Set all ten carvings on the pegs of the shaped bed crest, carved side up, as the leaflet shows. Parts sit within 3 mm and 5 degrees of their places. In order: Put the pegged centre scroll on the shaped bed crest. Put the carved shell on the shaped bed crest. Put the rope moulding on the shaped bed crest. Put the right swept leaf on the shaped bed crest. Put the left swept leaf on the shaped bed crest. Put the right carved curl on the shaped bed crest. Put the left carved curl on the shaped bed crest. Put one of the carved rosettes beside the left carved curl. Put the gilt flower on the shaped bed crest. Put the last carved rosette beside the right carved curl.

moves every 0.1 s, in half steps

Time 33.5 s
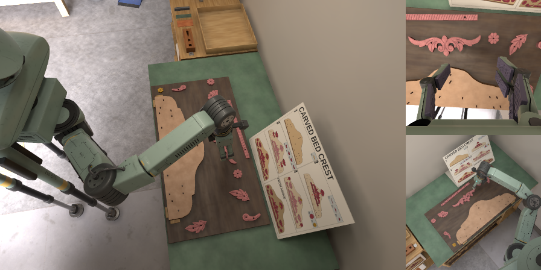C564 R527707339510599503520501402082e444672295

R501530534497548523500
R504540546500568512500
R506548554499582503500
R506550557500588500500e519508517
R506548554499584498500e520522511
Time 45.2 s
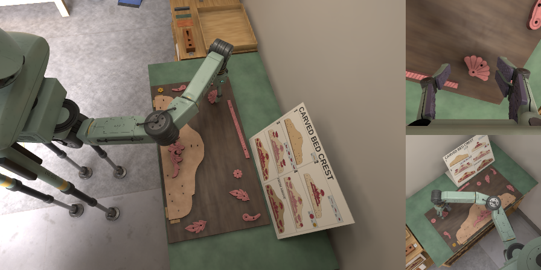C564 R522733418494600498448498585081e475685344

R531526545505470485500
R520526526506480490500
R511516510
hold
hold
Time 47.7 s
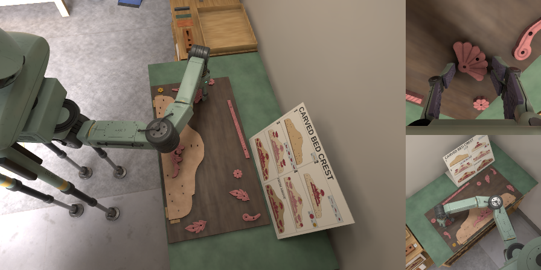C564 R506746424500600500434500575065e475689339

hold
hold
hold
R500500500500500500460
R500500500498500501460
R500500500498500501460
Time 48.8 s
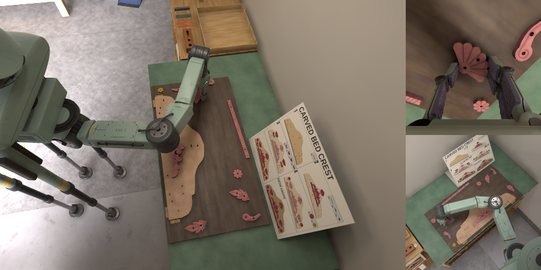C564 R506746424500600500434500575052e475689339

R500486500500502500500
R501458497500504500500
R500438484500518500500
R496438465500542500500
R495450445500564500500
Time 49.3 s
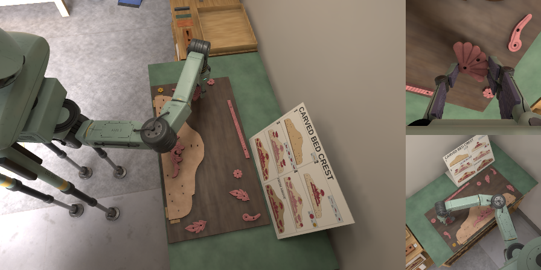C564 R505734418500600500453500588052e473683336

R494468427500578500500
R493484421501584502500e465466432
R494494422501588502500e468484433
R494498427499586503500e476506440
R495500429499586503500e472500445
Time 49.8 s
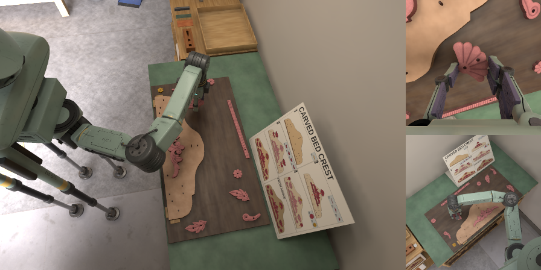C564 R504730398500600501531499595052e465678319

R495500429498590501500e467494443
R494500431500588500500e470508446
R494500431500588500500e467506448
R495502429499588503500e459490450
R494500427498586501500e462500451
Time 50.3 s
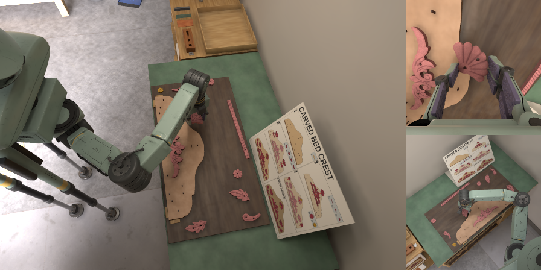C564 R503730378500600501592500540052e455677304

R495500424500588500500e461510449
R495502424500584500500e454500453
R495502420499580503500
R493504425498566501500
R495506436500550500500
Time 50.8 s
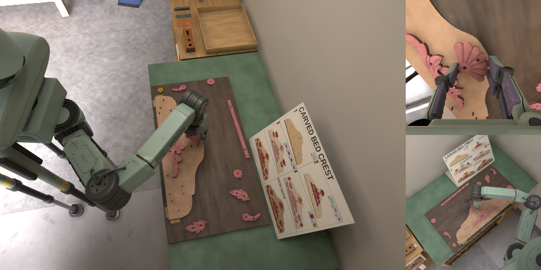C564 R501731358500600501596500471052e442677291

R497514455500532500500
R498526473
R500526488498504501500
hold
R500502500
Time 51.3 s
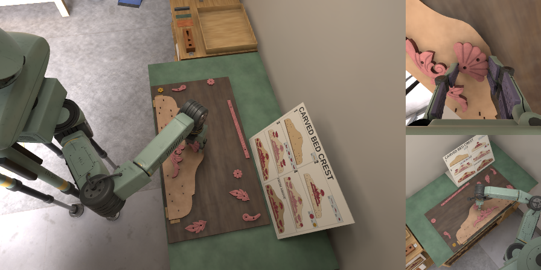C564 R501736353500600500592500461052e438678287

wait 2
R500500500
R499502498502502499500
R499506498
R500510500
R500514500
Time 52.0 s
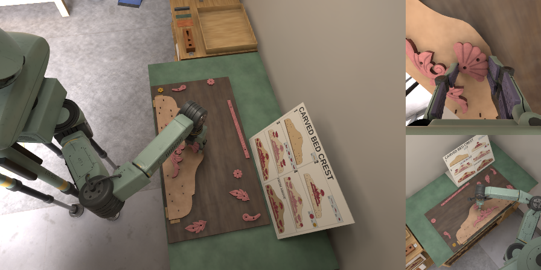C564 R501737352500600501592500460052e438679287

R500514500
R500514500
R500516500
R500516500
R500514500
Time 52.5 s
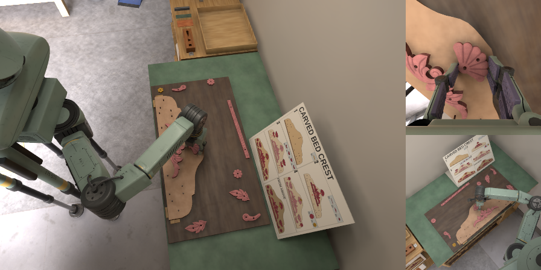C564 R501741352500600501592500460052e438680286

R500508500
hold
R500502500
hold
R500502500500500500510
R500502500500500500509
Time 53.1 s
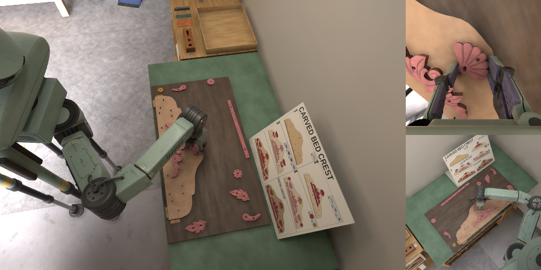C564 R501742352500600501592500460055e439681286

hold
hold
R500496500
R505474501500502500500
R513454502500508500500
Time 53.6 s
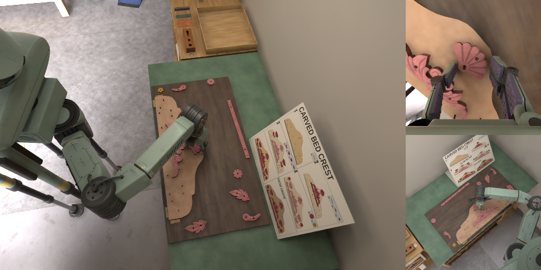C564 R501739353500600501591500459061e439680287

R530456503500528500500e520492518
R547472505500550500500e535508524
R558486508500568500500e537498532
R561492508500578500500e536486537
R560494507500582500500e533486536
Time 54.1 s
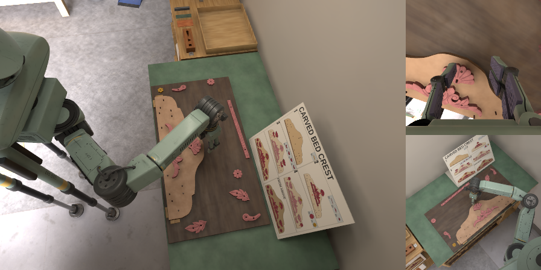C564 R515732354500600501554501416061e446678294

R559498505500584500500e537510532
R554500505499584498500e536516530
R555500507499586498500
R552500506500586500500
R552500506500584500500
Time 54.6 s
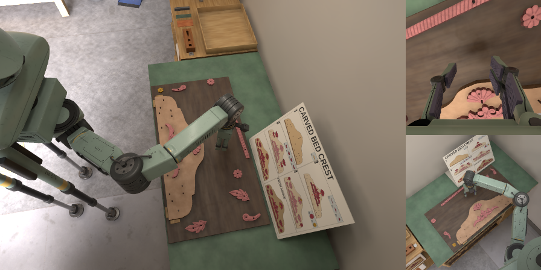C564 R530732356499600501477501403061e456679304

R552500506499582498500
R552500506499582498500
R557502506499582498500
R560504507499584498500
R558508508499576498500
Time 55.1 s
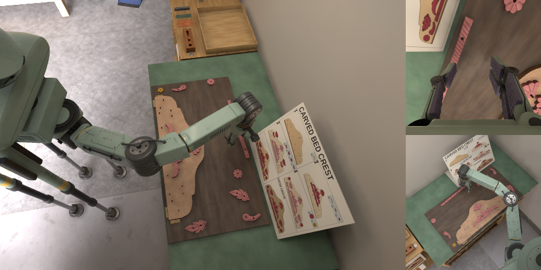C564 R546733358499600500415500447061e464679317

R552512506499564498500
R540520504499548498500
R527524503499534498500
R514516501501518497500
hold
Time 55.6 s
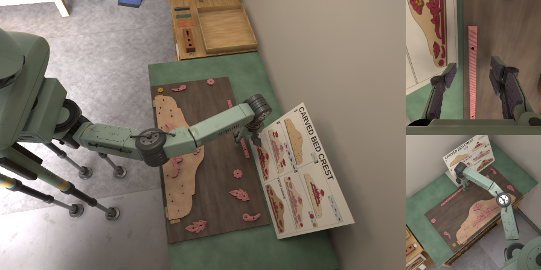C564 R554737359500600500402500479061e469683326

R500500500500500500500
hold
hold
R499500503500500500467
R500498504
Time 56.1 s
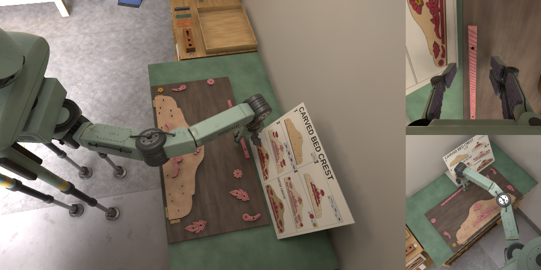C564 R553737359500600500402500479060e469683326

R500500504499498498500
R501500502
R500500500500500500500
hold
hold
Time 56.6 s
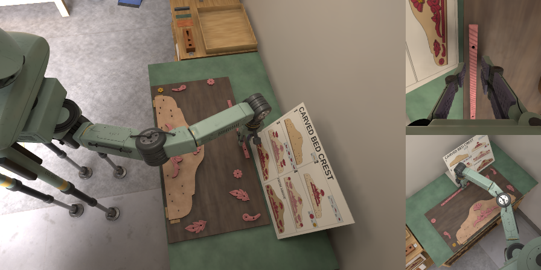C564 R553737359500600500402500478028e470682326

R500504500
R500524500
R500544500
R500542500
R500528500
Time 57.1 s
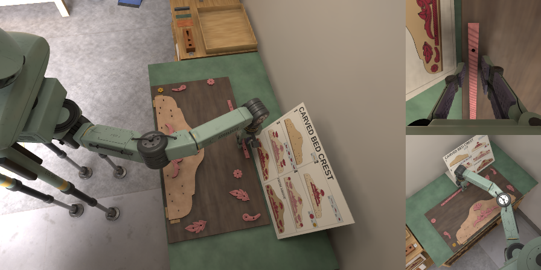C564 R553745360500600500402500478028e470685325

R500514500
hold
hold
hold
R500498500500500500472
hold
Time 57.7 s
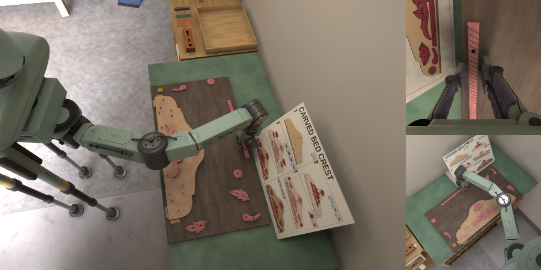C564 R553746360500600500402500478027e470686324

R500500500
hold
hold
hold
hold
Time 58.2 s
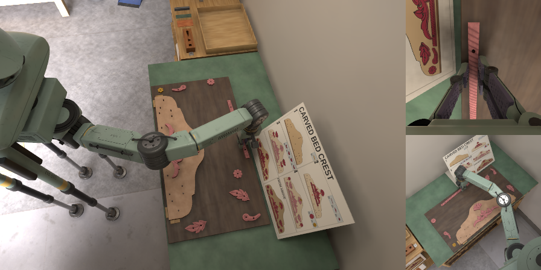C564 R553746360500600500402500478015e470686324

hold
R497484499
R494454497
R471436489
R436440477
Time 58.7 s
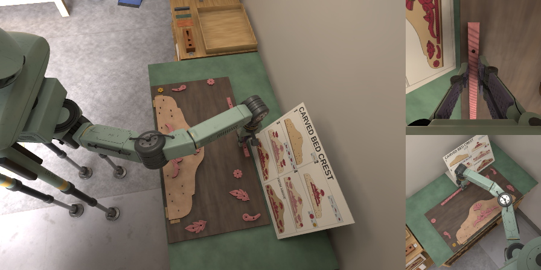C564 R551738359501600500402501478015e468681322

R412464468501502502500e439466413
R400484464e437490405
R394496462502502503500e436512403
R395498464501502502500e432512412
R394500462501502502500
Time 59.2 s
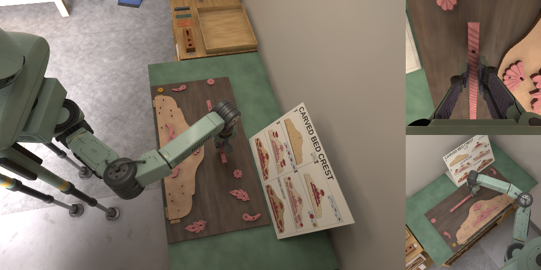C564 R525733349502600500402502480015e450678297

R392502462500502504500
R392502462500504504500e426520432
R395500464e425530435
R396502461501502502500e418516446
R394502462
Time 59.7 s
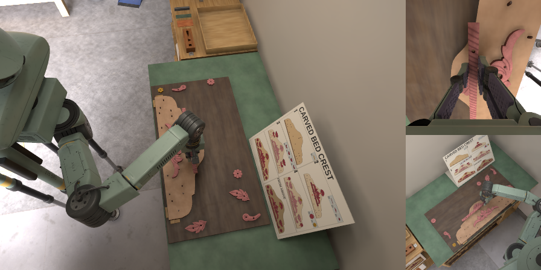C564 R496733339501600500402501482015e427680279

R395504464502502503500
R400506464
R421514472
R452526486
R478528494
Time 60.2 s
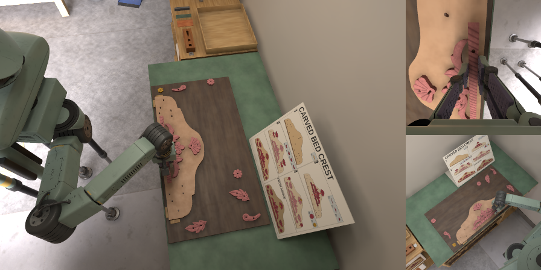C564 R473736331501600501401501483015e405683271

hold
hold
hold
R500504500
R500510500
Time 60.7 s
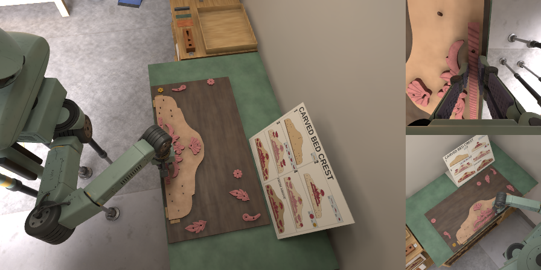C564 R473738330500600501401500483015e405684271

R500510500
R500510500
R500510500
R500510500
R500510500
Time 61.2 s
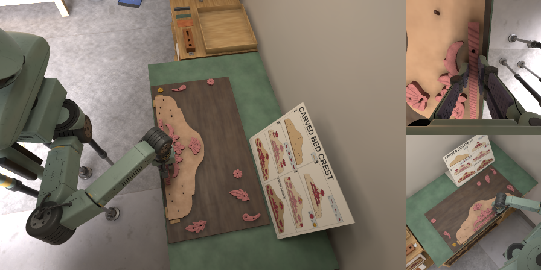C564 R473741330500600501401500483015e405685270

R500512500
hold
hold
R500508500500500500510
R500508500500500500509
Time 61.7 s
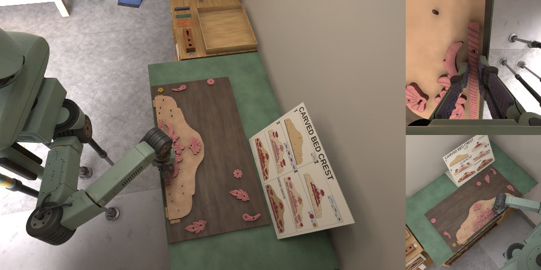C564 R473742330500600500401500483017e405685270

hold
hold
R500500500
R500490500
R500474500e498494501
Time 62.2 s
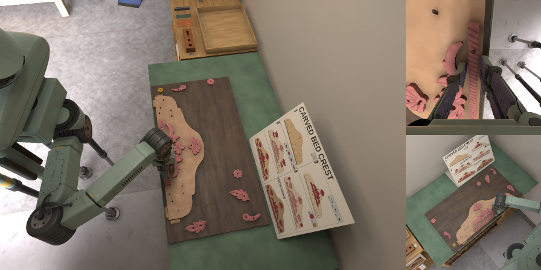C564 R473742330500600501401500483024e405685270

R500454500e500486504
R500444500e500478507
R500450500e500478507
R500466500
R500484500
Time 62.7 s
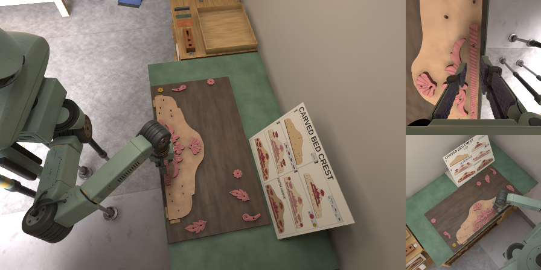C564 R473730330500600501401500483024e405680272

hold
hold
hold
B495495500
B486487500
R498498497 B476479500
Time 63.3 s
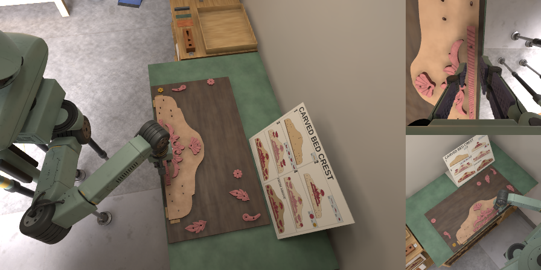C564 R470729328500600500401500483024e402680269

B468472500
B461466500
B458464500
B458464500
B460465500
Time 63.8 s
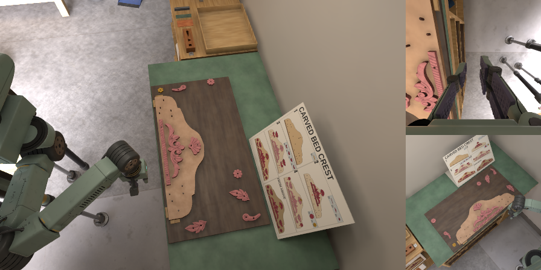C564 R449729311500600501401500483024e381680252

B465469500
B473476500
B482484500
B492493500
hold
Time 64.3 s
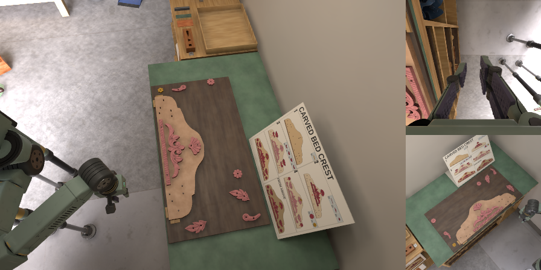C564 R435729299500600501401500483024e367680241

hold
hold
hold
hold
R532502502496496500526
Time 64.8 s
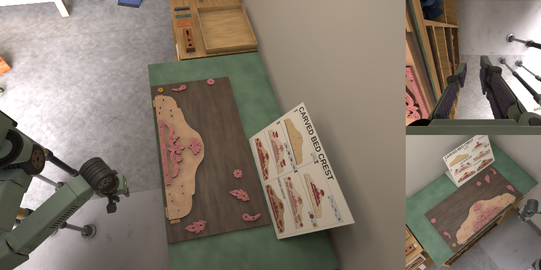C564 R436729300500600500401500483024e368680241

R567502503488492500500
R592504506481486499500
R605502505477482497500
R612502506475480496500
R610504505472478496500e595486560
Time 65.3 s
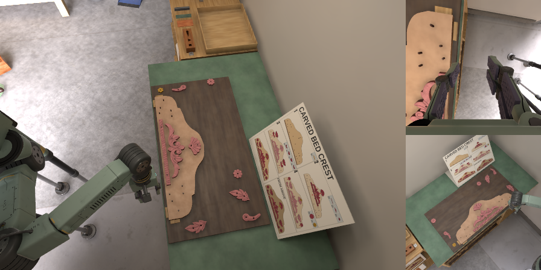C564 R463730301502598481405496469050e391674252

R612502506468474493500e590490563
R612502506466472490500
R612502506465470488500
R612502506467470487500
R614500505468470484500
